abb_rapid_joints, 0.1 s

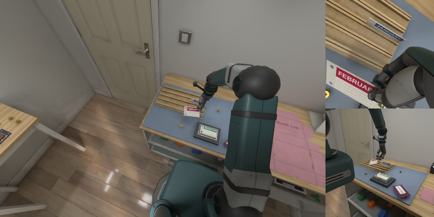R joints -19 46 92 47 30, 516 192 155, -66 8 -75, 73 -16 -66, 0, tips 16 41 124, 22 52 125, 4 51 125. Torso joints 756. Base. Head 26 57. Camera 2 204 875, 48 24 -84, 44 -90 0
MoveAbsJ [-19.4,46.5,91.6,47.0,29.6], vmax, fine, tool0;
g_MoveTo 0.0;
Set_thumb [15.6,40.6,124.0];
Set_index [21.8,52.0,125.2];
Set_middle [3.5,51.1,125.4];
Set_torso [756.5];
Set_base [0.0,0.0,0.0];
Set_head [26.1,57.3];

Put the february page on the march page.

MoveAbsJ [-15.4,49.0,88.6,56.2,28.5], vmax, fine, tool0;
Set_thumb [17.4,59.1,116.4];
Set_index [20.3,40.9,120.3];
Set_middle [4.3,44.2,121.7];
Set_base [0.1,0.0,0.0];
Set_head [26.0,57.3];
